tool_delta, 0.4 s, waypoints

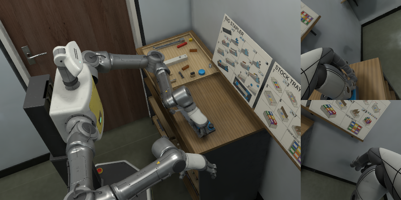R 30 1176 690, 0 100 0, 100 0 8, 104, tips 9 -10 133, 25 112 135, 7 113 135, -11 113 131. L 70 1387 1043, 0 100 -1, -72 0 69, 0, tips 20 -54 127, 25 -62 134, 4 -62 133, -11 -47 60. Base. Camera 1428, -10 72 68, 99 13 0

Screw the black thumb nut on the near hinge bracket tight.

R503499499500500500500 L495504498500500499500t504481489i497517493m502518492r500501500 B500500501
